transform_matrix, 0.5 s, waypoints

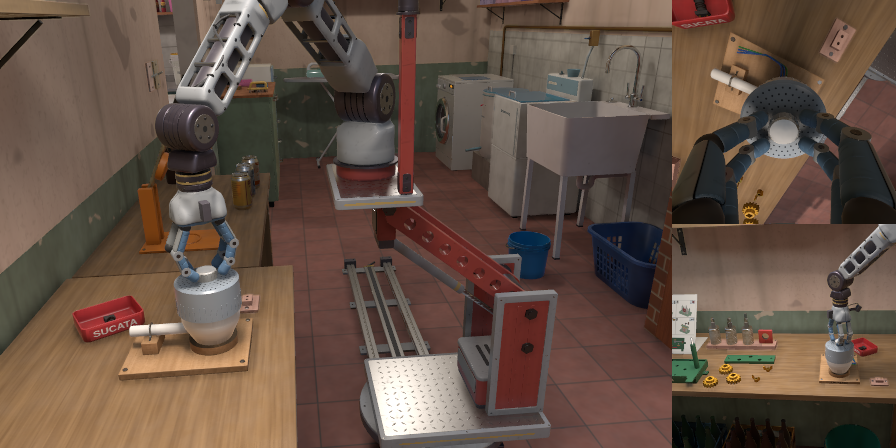R 568 514 170, 0 0 -100, -90 -44 0, 34, tips 18 -25 146, 18 25 147, -18 25 147, -18 -25 146. Camera 391 1418 577, -6 -93 -35, -100 8 -3
matrix: 0.445 -0.896 -0.003 0.568 -0.896 -0.445 -0.002 0.514 0.001 0.003 -1.000 0.170; gripper: 0.034; thumb: 0.018 -0.025 0.146; index: 0.018 0.025 0.147; middle: -0.018 0.025 0.147; ring: -0.018 -0.025 0.146

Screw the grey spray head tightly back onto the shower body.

matrix: 0.692 -0.722 -0.002 0.568 -0.722 -0.692 -0.003 0.515 0.001 0.003 -1.000 0.170; gripper: 0.033; ring: -0.018 -0.026 0.146
